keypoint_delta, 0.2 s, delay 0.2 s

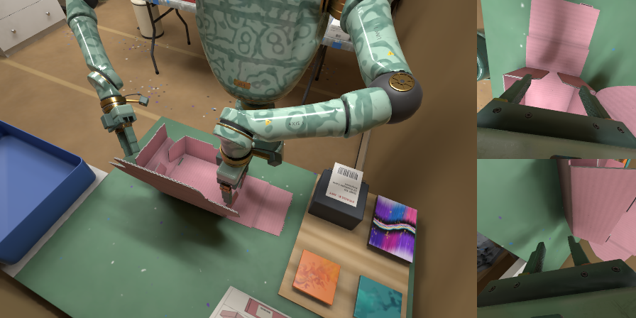R -306 585 448, 33 61 -72, 66 -70 -28, 45. L 1 567 330, 1 100 1, -41 1 -91, 94. Base. Camera 1474, 1 81 58, 100 -1 0

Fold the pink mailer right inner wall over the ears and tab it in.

R501503499500500499501501499 L500510500500503499504499507 B500500500
